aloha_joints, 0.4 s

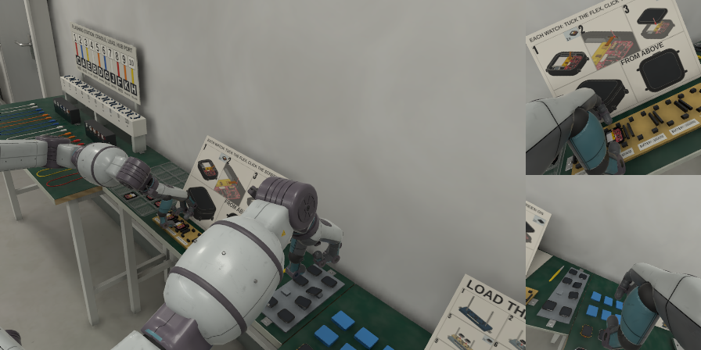R joints 123 73 -68 94 78 -75 21, 788 -515 278, -1 1 -100, 100 0 -1, 22, tips 24 29 133, 25 87 135, 8 55 93. L joints 95 44 -68 121 34 -86 84, 729 89 29, 6 -16 -98, -98 -22 -3, 24, tips 24 -26 134, 25 -88 135, 9 -54 90. Torso joints 290. Base. Camera 303 -979 868, 51 71 -49, 83 -55 8
[1.662, 0.772, -1.189, 2.105, 0.595, -1.498, 1.470, 0.20, 0.024, -0.026, 0.134, 0.025, -0.088, 0.135, 0.009, -0.054, 0.090, 2.145, 1.266, -1.183, 1.644, 1.361, -1.310, 0.370, 0.18, 0.024, 0.029, 0.133, 0.025, 0.087, 0.135, 0.008, 0.055, 0.093, 0.290, 0.000, 0.000, 0.000]

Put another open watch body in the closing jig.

[1.684, 0.922, -1.153, 2.140, 0.775, -1.297, 1.227, 0.19, 0.024, -0.028, 0.133, 0.025, -0.088, 0.135, 0.009, -0.054, 0.093, 2.146, 1.265, -1.182, 1.643, 1.361, -1.311, 0.370, 0.19, 0.024, 0.029, 0.133, 0.025, 0.087, 0.135, 0.008, 0.054, 0.093, 0.289, 0.000, 0.000, 0.000]
